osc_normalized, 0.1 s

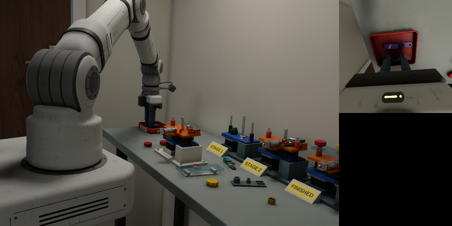R 589 423 21, -1 -1 -100, -22 -98 1, 25. Base. Camera -233 -660 349, 63 75 -20, 77 -64 5

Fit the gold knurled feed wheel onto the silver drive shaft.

[-0.016, -0.076, 0.067, 0.000, 0.000, 0.000, 0.55, 0.000, 0.000, 0.000]
